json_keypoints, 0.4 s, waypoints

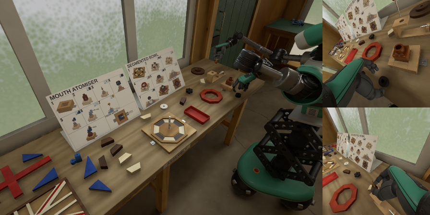R 641 78 188, -30 60 -74, 89 45 0, 1, tips 15 36 124, 16 59 125, 7 44 66, -10 41 59, -21 40 54. L 404 109 56, 0 0 -100, -65 -76 0, 54, tips 15 -13 124, 24 -81 125, 6 -81 125, -10 -41 66, -21 -39 59. Base. Camera -19 1269 789, 56 -54 -63, -69 -73 1
{"right": {"points": [676.8, 6.2, 276.7, 632.1, 73.5, 187.5, 650.4, 82.7, 187.6], "thumb": [14.8, 36.2, 124.1], "index": [15.7, 59.3, 125.2], "middle": [6.8, 44.2, 66.4], "ring": [-9.6, 40.5, 59.4], "little": [-21.1, 40.1, 53.6]}, "left": {"points": [404.4, 108.8, 176.3, 380.5, 80.8, 56.3, 428.1, 137.0, 56.3], "thumb": [14.9, -12.5, 124.2], "index": [23.8, -81.3, 125.4], "middle": [6.0, -81.1, 125.1], "ring": [-10.0, -40.7, 66.2], "little": [-20.9, -39.2, 59.3]}, "base": [0.0, 0.0, 0.000]}

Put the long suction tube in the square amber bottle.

{"right": {"points": [631.7, 4.9, 289.5, 572.2, 59.4, 200.1, 587.4, 72.4, 200.2], "thumb": [16.8, 43.1, 122.1], "index": [17.0, 52.0, 122.5], "middle": [6.8, 44.1, 65.1], "ring": [-10.5, 41.7, 58.3], "little": [-21.4, 41.3, 52.5]}, "left": {"points": [404.7, 108.7, 176.2, 380.6, 80.6, 56.2, 428.4, 137.0, 56.2], "thumb": [15.1, -12.5, 123.9], "index": [23.8, -81.8, 125.1], "middle": [6.0, -80.5, 125.2], "ring": [-10.3, -40.1, 65.4], "little": [-20.8, -39.2, 58.8]}, "base": [0.0, -0.1, 0.000]}
